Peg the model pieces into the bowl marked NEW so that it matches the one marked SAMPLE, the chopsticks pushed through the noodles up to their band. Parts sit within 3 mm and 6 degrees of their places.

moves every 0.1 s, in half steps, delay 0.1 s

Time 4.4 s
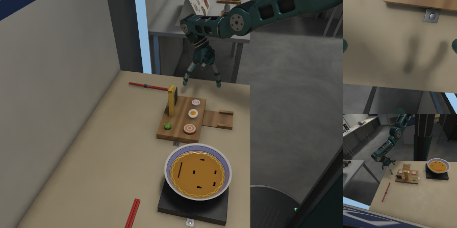C543 R530662485500600500419500559148t500416653i573542653m427542653e556580449

hold
R500494500e500494500
R500484500e500484500
R500476500e500476500
R500478500e500476500
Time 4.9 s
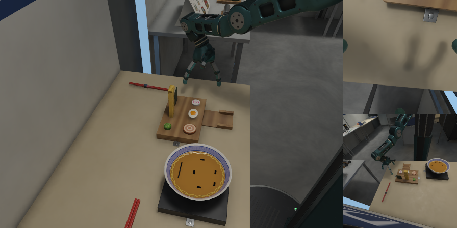C543 R530658485500600500419500559148t500416653i573542653m427542653e556577449

Re500488500
hold
R500500500
hold
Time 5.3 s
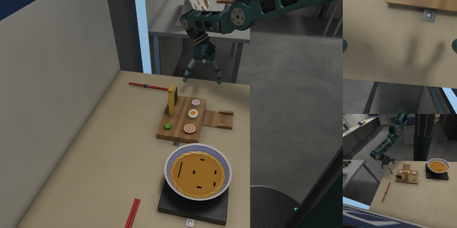C543 R530657485500600500419500559148t500416653i573542653m427542653e556575449

hold
R499502498498488501500t500503500i497498500m503498500
R499504498499474502500t500509500i493496500m507496500
R499504498499462502500t500512500i490494500m510494500
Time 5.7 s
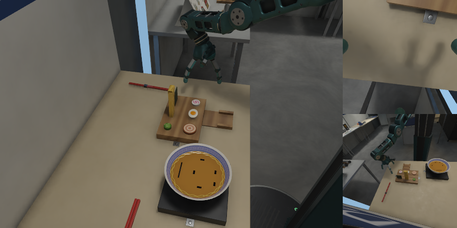C543 R529657485499600499414500551143t500420653i569540653m431540653e556576448

R501508496497454503500t500510500i491495500m509495500
R497508490497442505500t500507500i491495500m509495500
R496506485497434505500t500505500i491495500m509495500
R497502474498430507500t500505500i491495500m509495500
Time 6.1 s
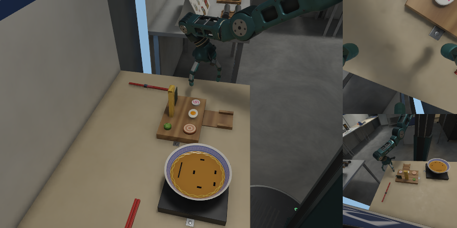C543 R529659483497600496401497511117t500432653i557533653m443533653e558584441

R499498465500428506500t500506500i491495500m509495500
R504490451502426506500t500507500i491495500m510495500
R504482439502426508500t500508500i490494500m510494500
R508476428504428507500t500508500i490494500m510494500
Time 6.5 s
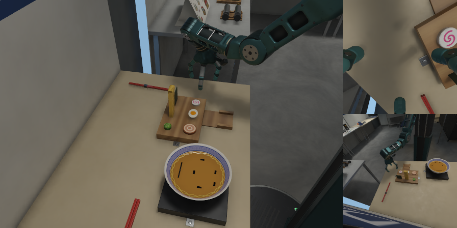C543 R529657473495600494410492457093t500440653i546526653m455526653e567598426

R510474419504426507500t500508500i490494500m510494500
R506474414503426505500t500508500i490494500m510494500
R503474408503426503500t500508500i495497500m505497500
R500476407503426503500t500511500i495497500m505497500
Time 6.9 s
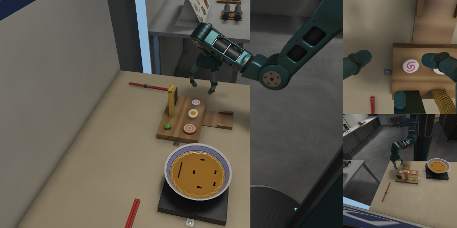C543 R530651454494600494447492416070t500451653i535520653m466520653e579608410

R498480405503426503500t500512500
R498482405502426501500t500503499i494497498m506497498
R500482405502426501500t500511497i484491495m516491495
R500482405503426503500t500501500i499499500m501499500
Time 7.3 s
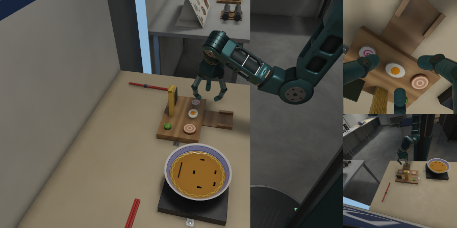C543 R530646433497600495501495400050t500461652i527515651m473515651e591611400

R500482407503428503500t500508499i494497499m505497499
R498482405501428502500t500499501i508504502m492505502
R498482405500426500500
R500482405501426502500
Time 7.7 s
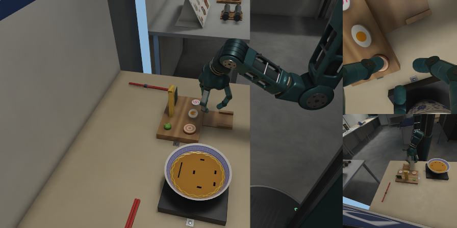C543 R530642413498600496554498416051t500465652i529516652m471517652e600612396

R498484405501426502500
R498486405500426500500
R498486407500428500500
R499490411500432500500
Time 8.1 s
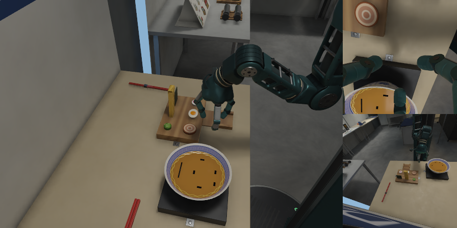C543 R530638392499600498591500458055t500464652i531518652m469518652e603612396

R499494418500438500500
R496496431500446500500
R497500443500456500500
R499504457500466500500
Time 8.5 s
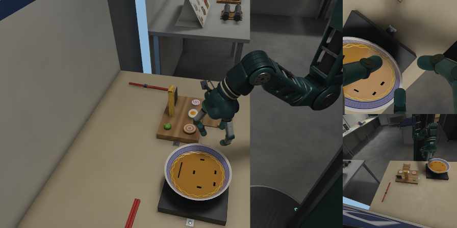C543 R530638377500600500600500498055t500464652i531518652m469518652e602612396

R498506469500474500500
R500504484
R500500494
hold
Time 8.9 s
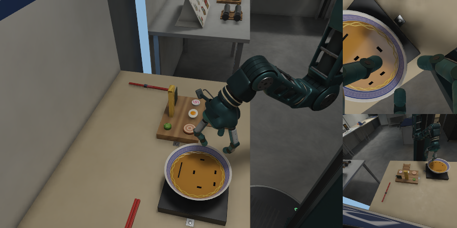C543 R529638373500600500600500510055t500464652i531518652m469518652e601612396

hold
B500500499
R500500500500498500500 B502500492
B507500479
R499500502 B511500463
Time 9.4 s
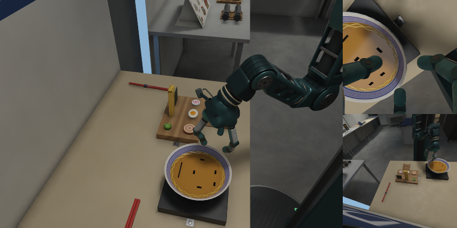C543 R528638375500600500600500508055t500464652i531518652m469518652e600612397

B515499450
R497502505 B518499439
R500500504500502500500 B521499433
B522499429
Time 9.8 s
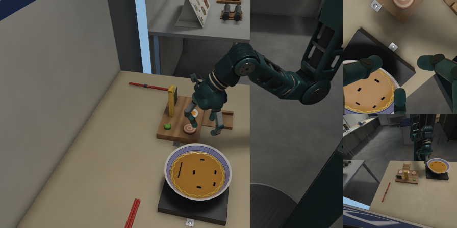C543 R522638397500600500599500490055t500464652i531518652m469518652e597612405

R501500502 B522499429
B521499432
B519499438
B515499448
